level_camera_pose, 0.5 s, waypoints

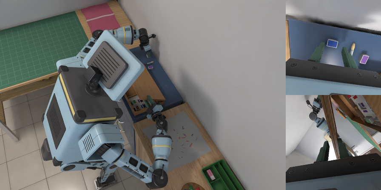R 44 1293 844, -41 0 91, -52 82 -23, 25. L 55 1401 1344, 19 98 8, 37 0 -93, 50. Base. Camera 1445, 1 83 56, 100 -1 0
R511823461459500591448582477025 L514850586519598508537500407050 B500500500

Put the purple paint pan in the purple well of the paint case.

R511823461459499591448582477025 L516855588519598508537500407047
